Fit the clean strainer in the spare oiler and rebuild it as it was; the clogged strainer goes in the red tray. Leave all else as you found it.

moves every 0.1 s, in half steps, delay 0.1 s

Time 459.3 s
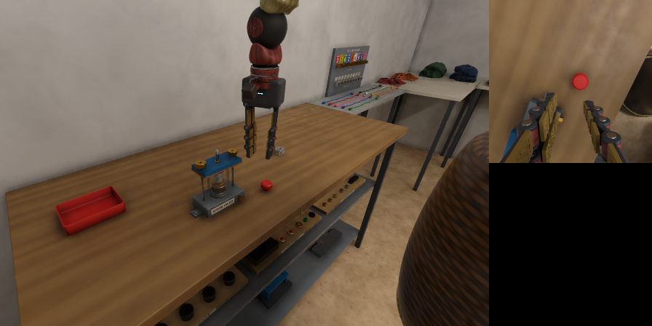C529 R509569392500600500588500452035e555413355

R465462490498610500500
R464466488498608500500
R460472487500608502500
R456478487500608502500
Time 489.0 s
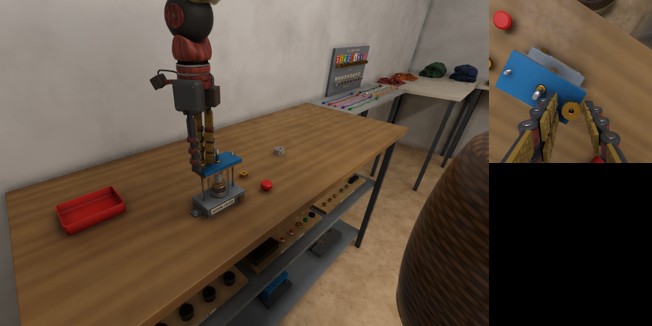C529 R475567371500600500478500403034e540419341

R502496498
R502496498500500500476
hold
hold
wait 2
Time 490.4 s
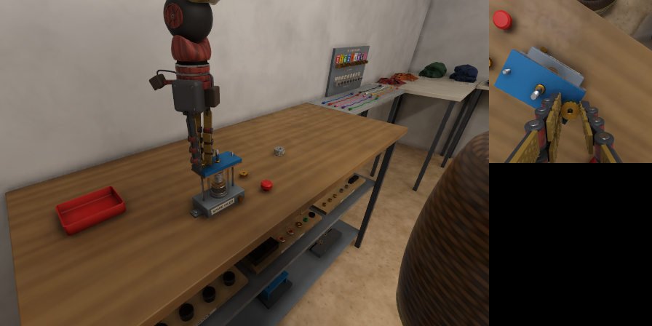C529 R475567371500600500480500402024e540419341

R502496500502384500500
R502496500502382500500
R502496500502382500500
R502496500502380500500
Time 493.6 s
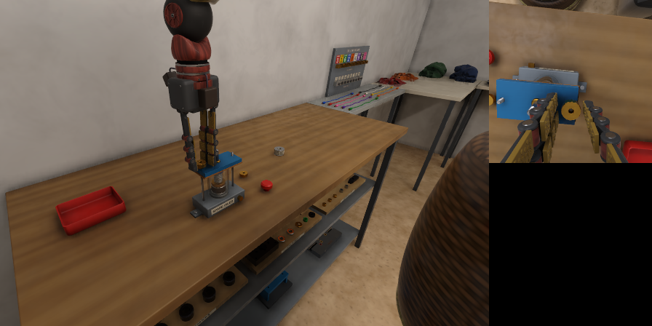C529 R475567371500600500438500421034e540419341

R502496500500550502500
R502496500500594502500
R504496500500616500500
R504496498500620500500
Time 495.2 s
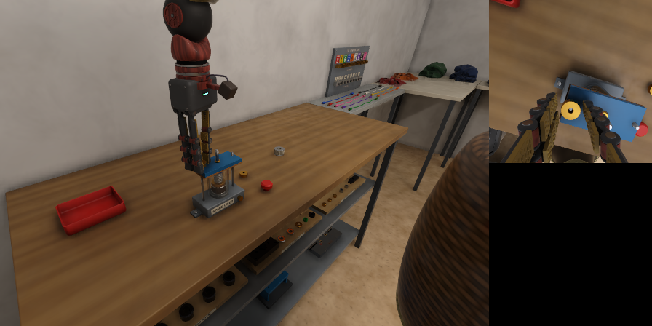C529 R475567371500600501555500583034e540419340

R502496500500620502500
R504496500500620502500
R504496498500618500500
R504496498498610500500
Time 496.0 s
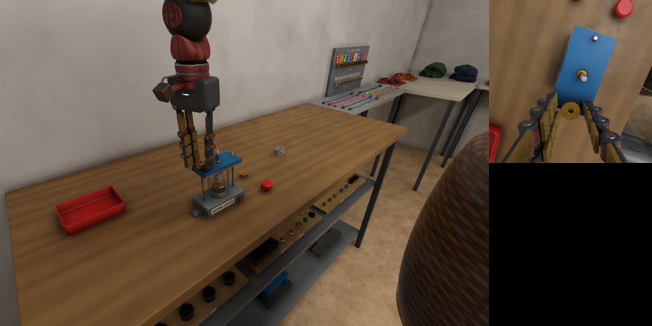C529 R475567371500600500590500457034e540419341

R504496500500498502476
hold
R504496500500500500500
hold
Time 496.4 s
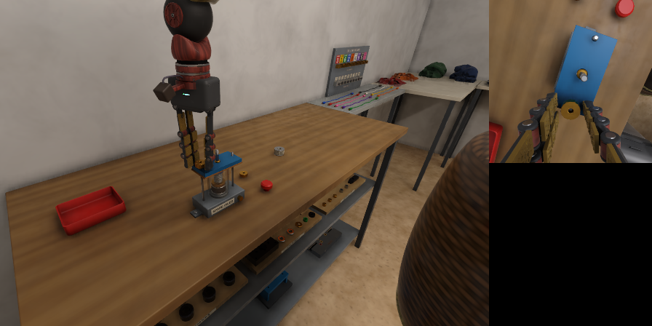C529 R475567371499600500590500457034e540419341

hold
hold
hold
hold
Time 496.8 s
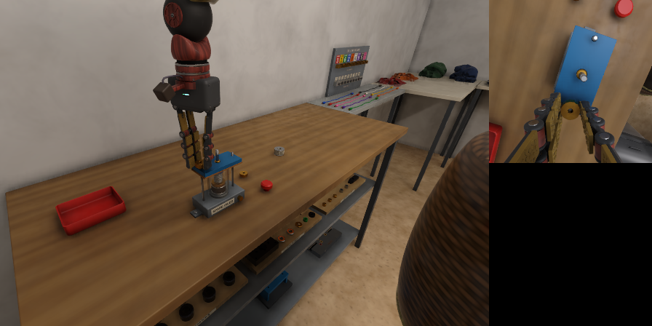C529 R475567371500600500590500457024e540419341

hold
hold
R502496498500492500500
R502496498500450500500
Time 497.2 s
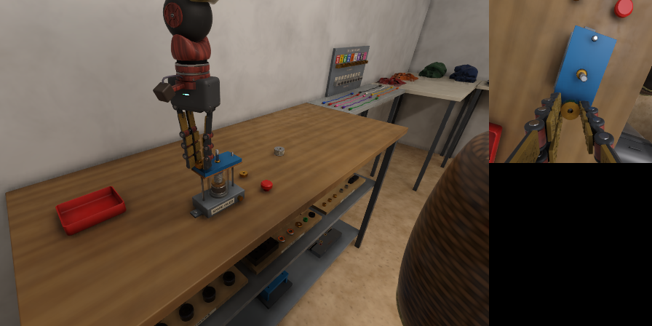C529 R475567371500600500590500457024e540419341

R502496498500406500500
R504496498500384500500
R504496498502380500500
R504496498502382500500
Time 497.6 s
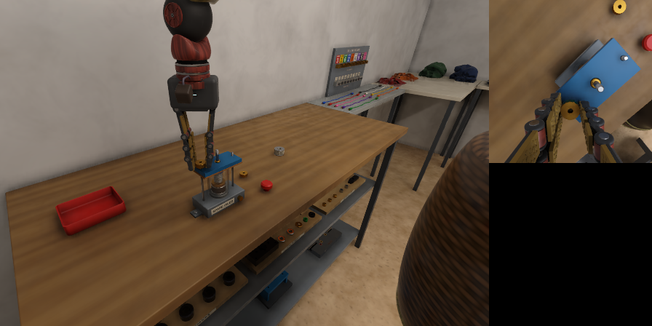C529 R475567371500600500599500515024e540419341

R504496498500382500500
R504496498500380500500
R504496498500380500500
R504496498502380498500
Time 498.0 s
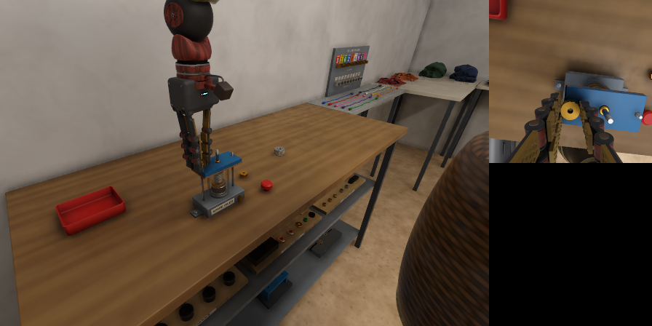C529 R475567371499600500540500592024e540419341

R504496498502380498500
R504496498502382500500
R504496498500382500500
R504496500502380500500
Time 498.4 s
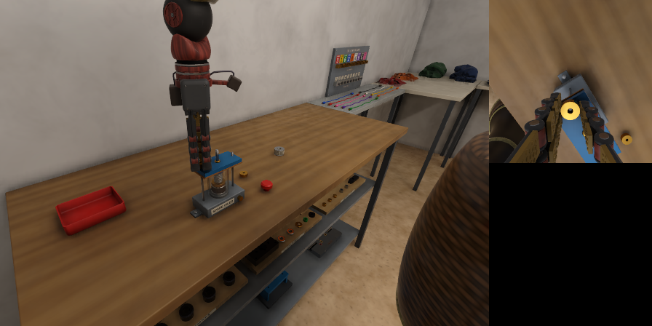C529 R475567371500600500464500593024e540419341

R504496500502380500500
R504496500502380500500
R504496500502380500500
R504496500502382500500
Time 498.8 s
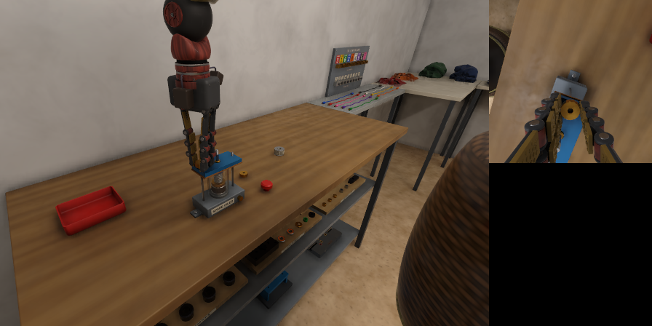C529 R475567371500600500404500530024e540419341

R504496500502382500500
R504496500502380500500
R504496500502388500510
R504496500502430500500
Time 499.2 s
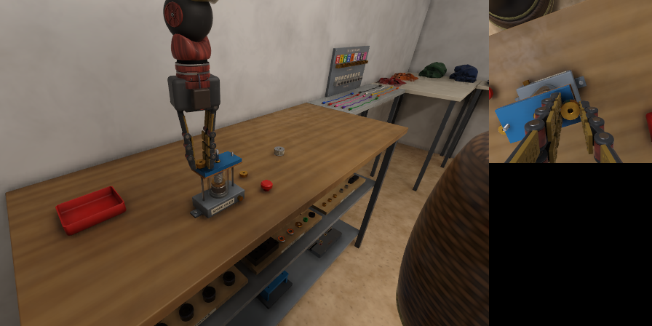C529 R475567371500600500417500444024e540419341

hold
R504496500500496500500
hold
hold
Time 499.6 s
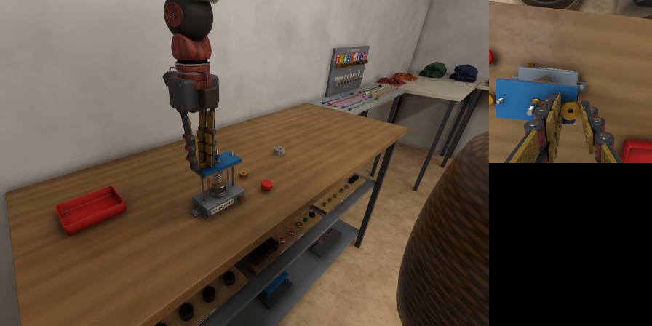C529 R475567371500600500439499421027e540419341

Re478500505
hold
R502498498500508500500
R502496500500550500500
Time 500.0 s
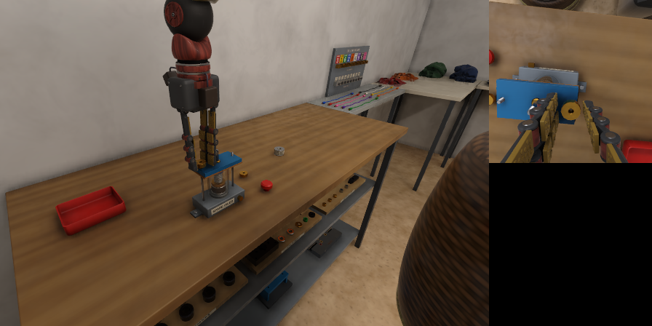C529 R475567371500600500439500421034e539418341

R504496500500596500500
R504496500500616500500
R504496498500618500500
R502496498500618502500
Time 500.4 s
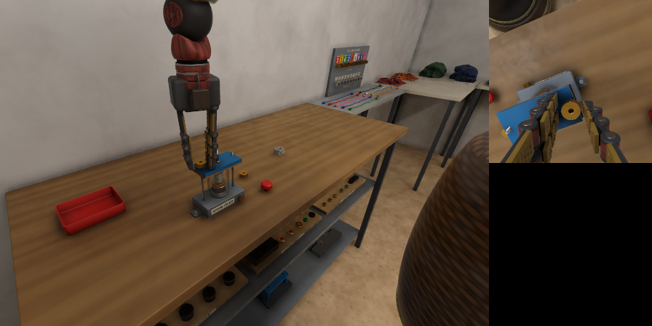C529 R475567371500600500405500469034e539418341

R502496500500620502500
R504496500500620500500
R502496500498620500500
R502496500498618500500
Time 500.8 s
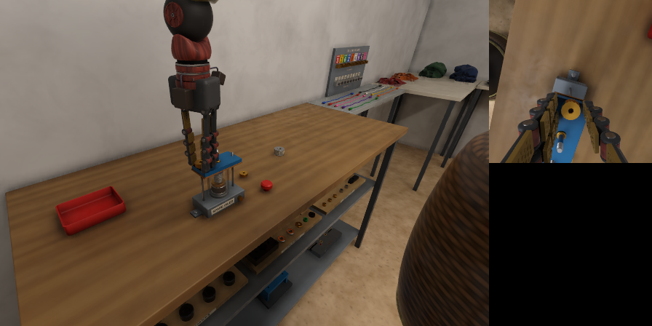C529 R475567371500600500416500555034e539418341

R504496500500618500500
R504496500500620500500
R504496498500620502500
R502496500500620502500
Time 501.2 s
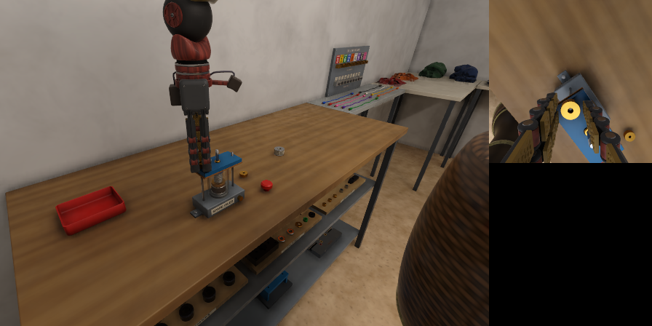C529 R475567371500600500491500600034e539418341

R502496500500618500500
R502496500498618500500
R504496498498620502500
R504496500500620502500
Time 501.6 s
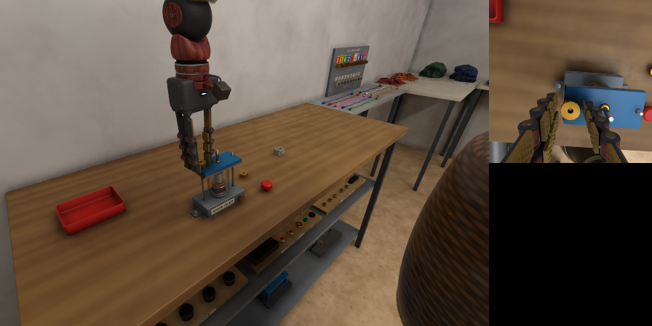C529 R475567371500600500572500570034e539418341

R504496500500618500500
R502496498498618500500
R502496498498612500476
R502496500500570500500
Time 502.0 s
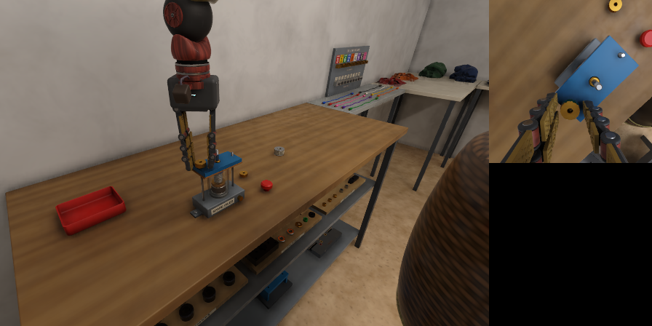C529 R475567371500600500599500487034e539418341

R504496500
R504496500500504502500
hold
hold
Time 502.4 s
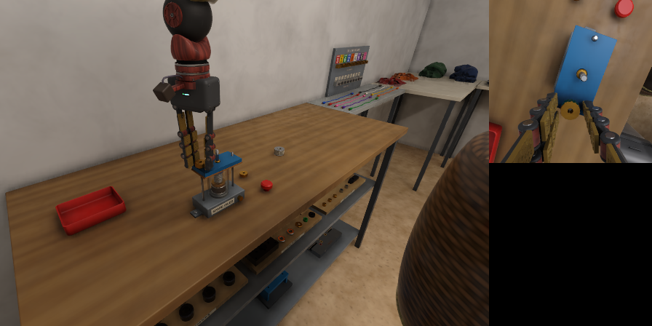C529 R475567371500600500590500457032e540418341

hold
hold
hold
hold
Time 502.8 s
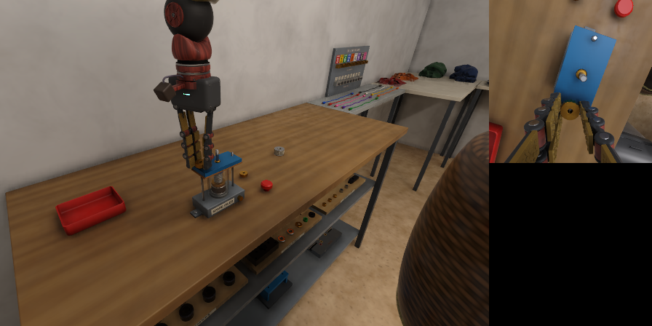C529 R475567371500600500590500457024e540418341

R502496498500490500500
R502496498500450500500
R502496498502406500500
R502496498502384500500
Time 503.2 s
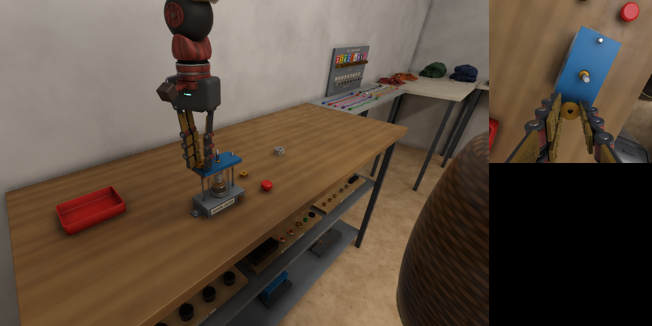C529 R475567371500600500596500472024e540418341

R502496498500382500500
R502496498500382500500
R502496498502380500500
R504496498502380500500
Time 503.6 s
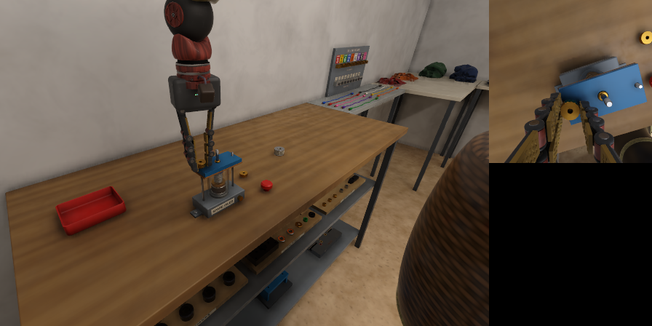C529 R475567371499600500576501565024e540418341

R504496498502380498500
R504496498502380498500
R504496498502380500500
R504496498502382500500
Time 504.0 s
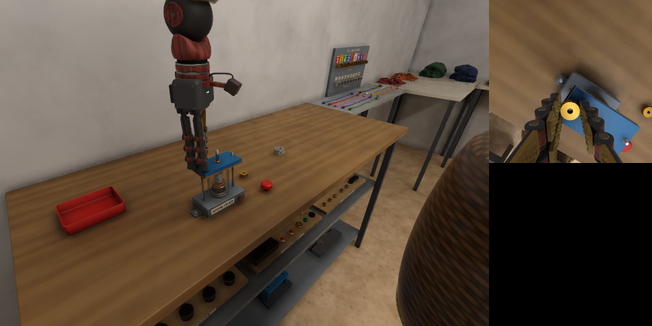C529 R475567371500600500508500600024e540418341

R504496498502382500500
R504496498502380500500
R504496498502380500500
R504496498502380500500
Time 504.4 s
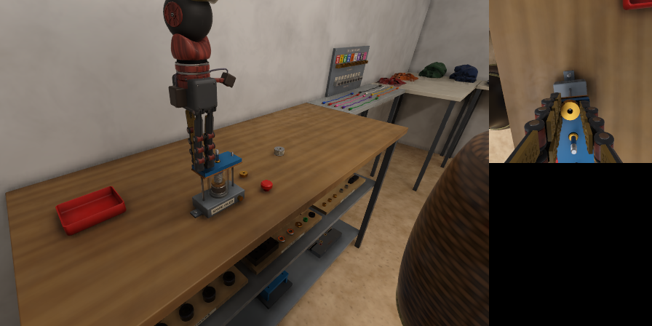C529 R474567371500600500427500568024e540418341

R504496500502380500500
R504496500502382500500
R504496500502382500500
R504496500500380500500
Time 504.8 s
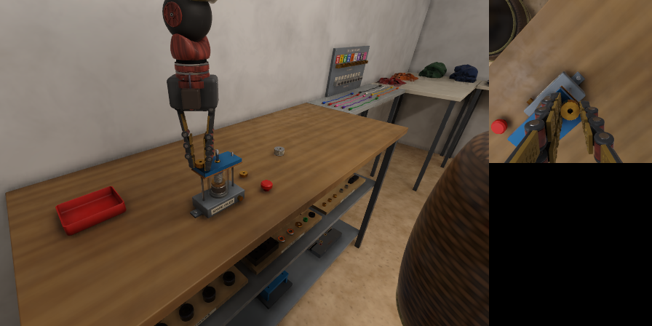C529 R474567371500600500401500486024e540418341

R504496500500388500510
R504496500502430500500
hold
R504496500500496500500
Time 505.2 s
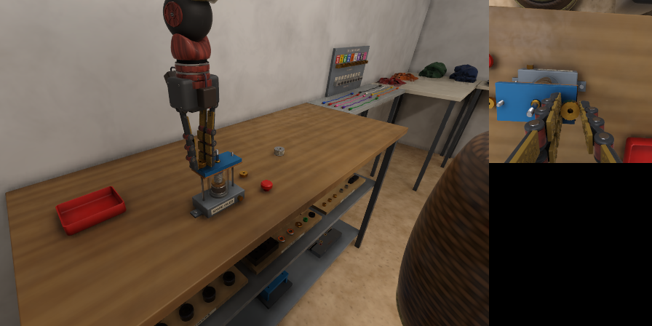C529 R475566371500600500437500422024e540418341

hold
hold
hold
hold
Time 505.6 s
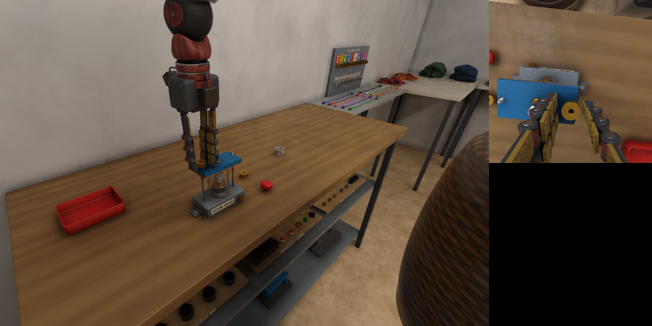C529 R475566371500600500439500421034e540418341

hold
hold
R502496500500550500500
R502496500500600502500
R502496500500618502500
